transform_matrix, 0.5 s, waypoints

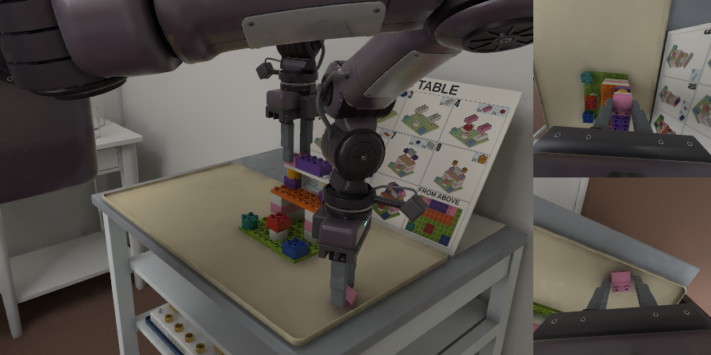R 414 -218 26, 0 0 -100, -89 -46 0, 42. L 547 24 140, 0 0 -100, 100 -4 0, 31. Base. Camera -60 -610 422, 60 72 -35, 77 -64 0
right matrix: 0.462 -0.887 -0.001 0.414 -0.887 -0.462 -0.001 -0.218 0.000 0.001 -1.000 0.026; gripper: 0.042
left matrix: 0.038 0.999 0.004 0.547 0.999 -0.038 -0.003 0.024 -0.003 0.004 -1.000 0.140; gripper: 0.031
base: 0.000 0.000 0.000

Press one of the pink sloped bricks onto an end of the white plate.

right matrix: 0.462 -0.887 -0.002 0.415 -0.887 -0.462 0.000 -0.218 -0.001 0.002 -1.000 0.026
left matrix: 0.038 0.999 -0.002 0.547 0.999 -0.038 0.001 0.024 0.000 -0.002 -1.000 0.139; gripper: 0.000
